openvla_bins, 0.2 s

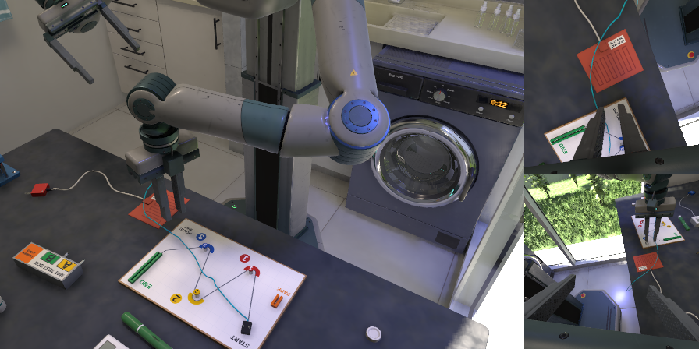R -356 -269 970, 66 74 15, -65 66 -38, 128. L -186 74 852, -1 78 62, 74 -41 53, 24. Base. Camera 651, 1 -78 -62

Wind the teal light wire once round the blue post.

128 128 128 128 128 128 255 122 136 124 128 127 127 44 128 128 128
